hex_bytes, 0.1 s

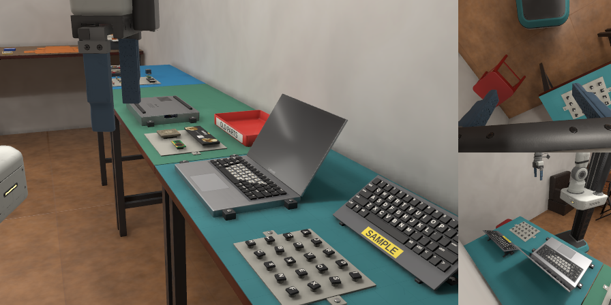R -116 112 485, 0 100 0, 2 0 100, 110. Base. Camera 1256, 0 32 95, 100 -1 0

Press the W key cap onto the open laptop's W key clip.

8008008008008008000008DC803866
